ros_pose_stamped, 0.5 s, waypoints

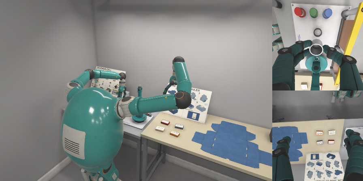R 306 -427 446, -1 1 -100, 0 100 1, 126, tips 0 -75 146, 12 74 147, -12 74 147. L 551 159 174, -2 0 -100, 100 -1 -2, 24, tips 0 20 145, 12 -21 147, -12 -22 146. Base. Camera -825 -766 985, 80 45 -40, 49 -87 1
right_pose: {position: {x: 0.3059, y: -0.4269, z: 0.4465}, orientation: {x: 0.001, y: -1.000, z: -0.004, w: 0.004}}
right_gripper: {position: 0.1261}
right_thumb: {thumb_x: 0.0000, thumb_y: -0.0749, thumb_z: 0.1456}
right_index: {index_x: 0.0115, index_y: 0.0737, index_z: 0.1467}
right_middle: {middle_x: -0.0115, middle_y: 0.0737, middle_z: 0.1467}
left_pose: {position: {x: 0.5513, y: 0.1588, z: 0.1745}, orientation: {x: -0.709, y: -0.705, z: 0.004, w: 0.007}}
left_gripper: {position: 0.0238}
left_thumb: {thumb_x: 0.0000, thumb_y: 0.0196, thumb_z: 0.1454}
left_index: {index_x: 0.0115, index_y: -0.0208, index_z: 0.1467}
left_middle: {middle_x: -0.0115, middle_y: -0.0218, middle_z: 0.1461}
base: {forward: 0.0000, left: 0.0000, turn_left: 0.000}

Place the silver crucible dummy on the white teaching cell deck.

right_pose: {position: {x: 0.3063, y: -0.4255, z: 0.4468}, orientation: {x: 0.001, y: -1.000, z: -0.004, w: 0.004}}
right_index: {index_x: 0.0115, index_y: 0.0736, index_z: 0.1468}
right_middle: {middle_x: -0.0115, middle_y: 0.0736, middle_z: 0.1468}
left_pose: {position: {x: 0.5524, y: 0.1609, z: 0.0923}, orientation: {x: -0.709, y: -0.705, z: 0.005, w: 0.007}}
left_gripper: {position: 0.0089}
left_thumb: {thumb_x: 0.0000, thumb_y: 0.0110, thumb_z: 0.1424}
left_index: {index_x: 0.0115, index_y: -0.0137, index_z: 0.1443}
left_middle: {middle_x: -0.0115, middle_y: -0.0160, middle_z: 0.1444}
base: {forward: 0.0003, left: 0.0003, turn_left: 0.001}
